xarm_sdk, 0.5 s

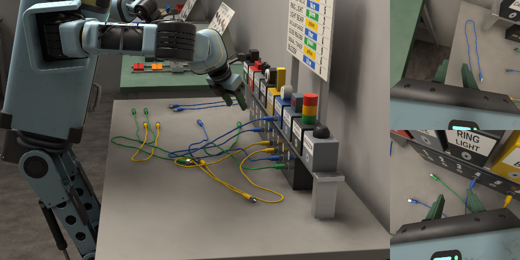R 527 -82 126, 43 33 -84, 62 -79 1, 53. L 366 416 195, 56 1 -83, 2 -100 0, 33. Base. Camera 247 -1784 649, 8 94 -33, 100 -9 0
right.set_servo_cartesian([526.9, -81.8, 126.4, 179.3, -32.9, 38.4])
right.set_gripper_position(407)
left.set_servo_cartesian([365.5, 416.1, 195.3, 180.0, -34.3, 1.1])
left.set_gripper_position(253)
base.move(0.0, 0.0, 0.0)

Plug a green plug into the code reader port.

right.set_servo_cartesian([537.4, 18.2, 58.1, 179.3, -33.9, 57.5])
left.set_servo_cartesian([365.5, 416.2, 195.7, 179.9, -34.4, 1.1])
base.move(0.1, 0.0, 0.0)
